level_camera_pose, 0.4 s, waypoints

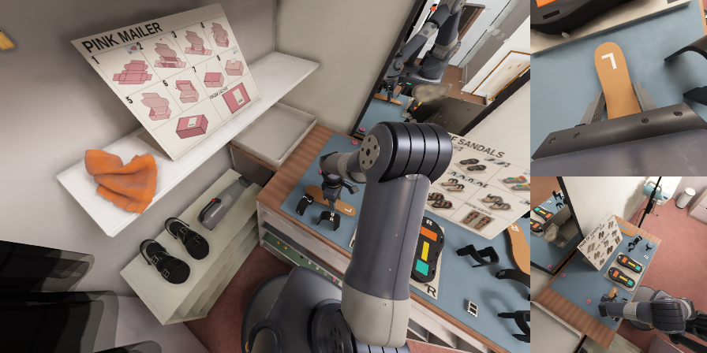R 304 680 361, 31 93 -20, -55 0 -84, 53. Base. Camera 707, 0 81 59, 100 0 0
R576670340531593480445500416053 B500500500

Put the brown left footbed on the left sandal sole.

R581660335524595478428502431043
